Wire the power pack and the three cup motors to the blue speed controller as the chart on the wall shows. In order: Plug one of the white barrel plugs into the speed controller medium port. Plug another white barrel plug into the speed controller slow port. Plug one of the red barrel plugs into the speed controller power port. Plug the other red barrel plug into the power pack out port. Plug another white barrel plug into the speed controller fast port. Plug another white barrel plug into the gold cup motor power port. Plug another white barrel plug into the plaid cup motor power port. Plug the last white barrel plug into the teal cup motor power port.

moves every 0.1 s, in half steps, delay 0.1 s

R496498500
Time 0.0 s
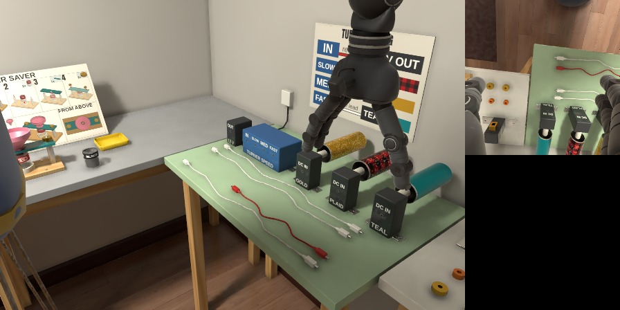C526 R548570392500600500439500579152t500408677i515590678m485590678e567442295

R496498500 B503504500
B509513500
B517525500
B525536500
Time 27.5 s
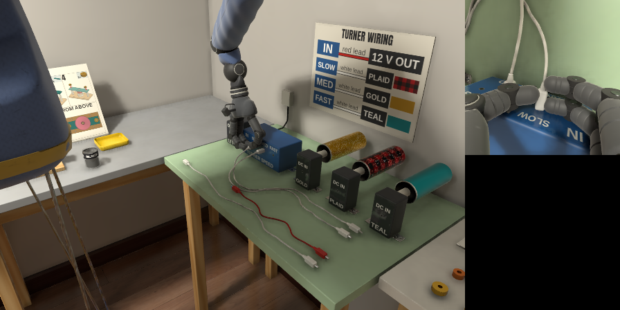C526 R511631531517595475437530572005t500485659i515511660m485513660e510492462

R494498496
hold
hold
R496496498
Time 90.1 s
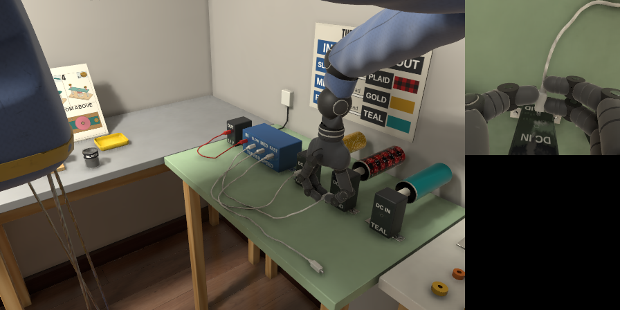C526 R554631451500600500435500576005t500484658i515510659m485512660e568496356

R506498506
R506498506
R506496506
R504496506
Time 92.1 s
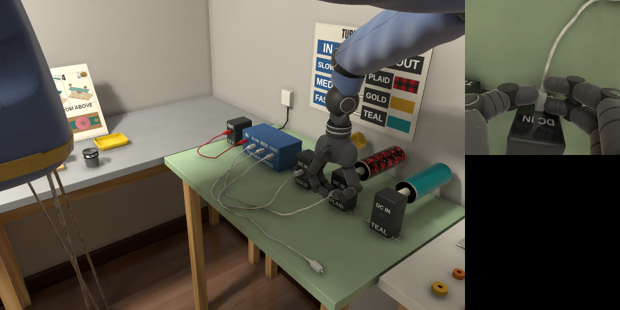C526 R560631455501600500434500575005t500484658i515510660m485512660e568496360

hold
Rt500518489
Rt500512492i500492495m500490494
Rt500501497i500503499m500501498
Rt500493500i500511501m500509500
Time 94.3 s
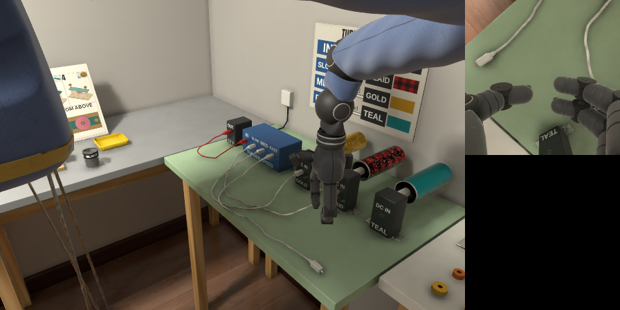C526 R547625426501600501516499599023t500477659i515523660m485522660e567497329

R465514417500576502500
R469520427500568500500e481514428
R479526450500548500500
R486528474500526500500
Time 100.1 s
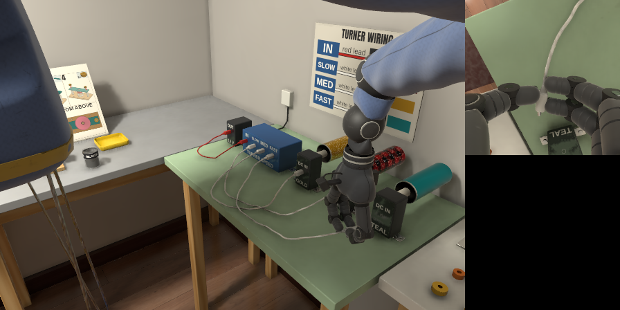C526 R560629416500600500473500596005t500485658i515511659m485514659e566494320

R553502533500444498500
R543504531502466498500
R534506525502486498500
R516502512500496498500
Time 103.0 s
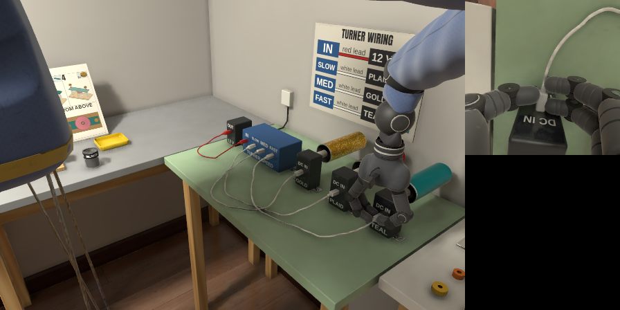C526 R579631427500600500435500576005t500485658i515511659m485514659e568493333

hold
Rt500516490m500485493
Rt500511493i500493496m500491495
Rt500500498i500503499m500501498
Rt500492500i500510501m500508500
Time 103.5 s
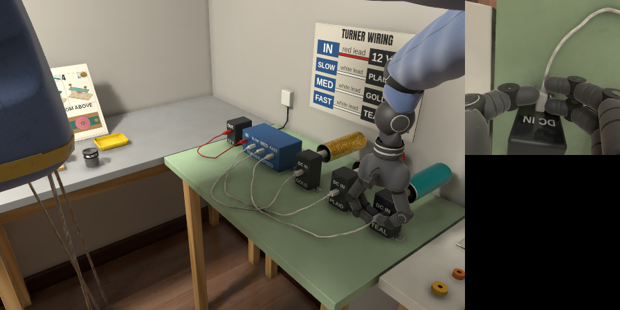C526 R579631427500600500434500575005t500485658i515511659m485513660e568493333

Rt500491501i500511501m500509501
R496496500t500491502i500510502m500509502
Rt500496501i500504501m500504501
Rt500499500m500501500
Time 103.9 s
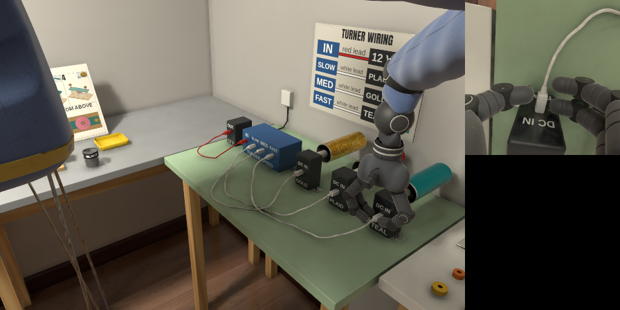C526 R578631427500600500434500575022t500477659i515522660m485521660e568493333

Rt500501500i500499500
Rt500501500
R496494498m500499500
R490474494
R480450490
R464430477
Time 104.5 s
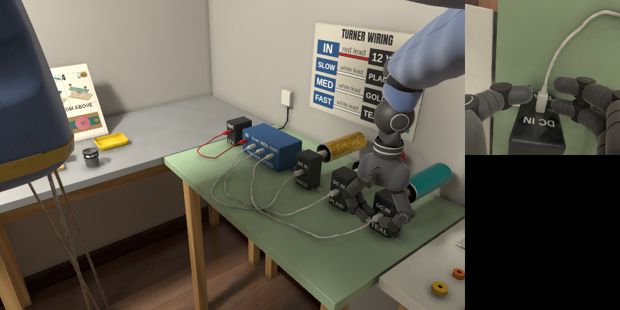C526 R578629426500600500434500575024t500476659i515522660m485522660e568492331

R447418465e495462446
R431418455e493458444
R425420449t500496500i500504500m500504500
R429426451t500487500i500513500m500513500
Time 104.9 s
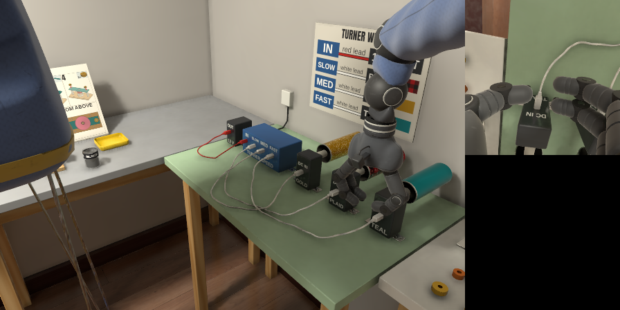C526 R567613419501600501434500575023t500476659i515522660m485522660e567484320

R437436457t500485507i500521513m500521513
R451452467t500482516i500516515m500516515
R464466479i500509512
R480480490i500505506m500505506
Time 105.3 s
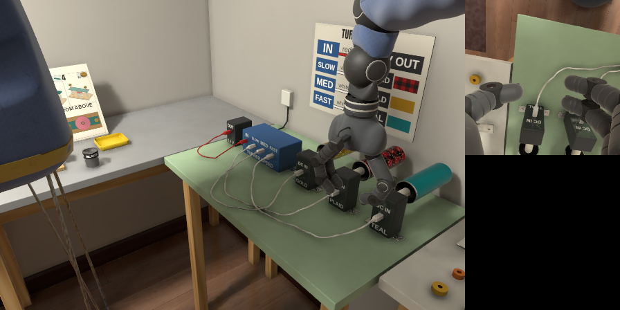C526 R554599410501600501434500575057t500461666i515541671m485541671e564478309

hold
Rt500499500
Rt500501499
Rt500499500
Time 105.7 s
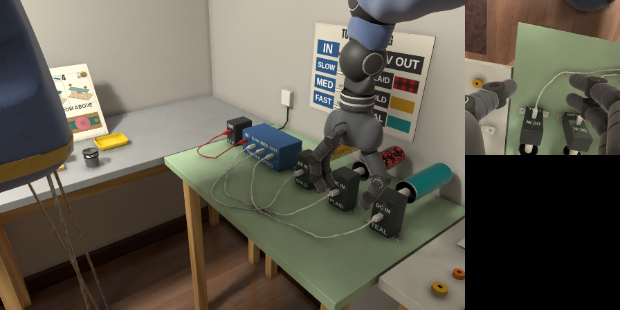C526 R552597409500600500434500575069t500454675i515546677m485546677e564478308

hold
hold
hold
hold
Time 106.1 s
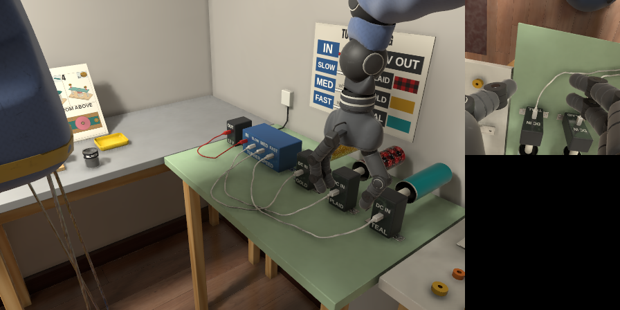C526 R552597408500600500434500575070t500453675i515546677m485546677e564478308

hold
hold
hold
hold
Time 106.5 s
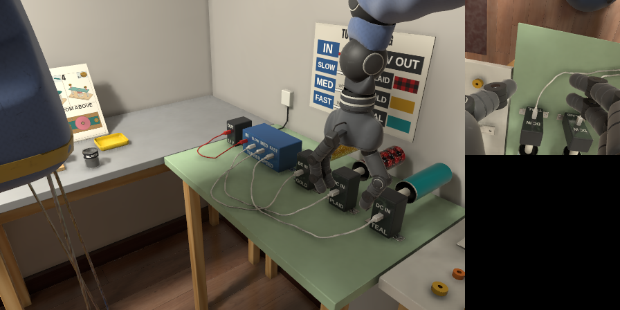C526 R552597408500600500434500575070t500453675i515546677m485546677e564478308

done
